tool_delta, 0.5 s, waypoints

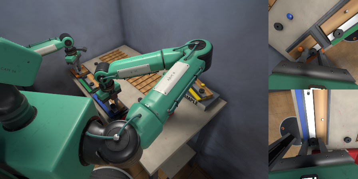R -163 595 526, 0 100 0, 72 0 69, 36. L -435 595 871, 0 100 0, -20 0 -98, 36. Base. Camera 652, -6 68 73, 100 9 0

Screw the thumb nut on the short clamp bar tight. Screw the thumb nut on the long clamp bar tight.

R500500500500500391500 L500500500500500391500 B500500500
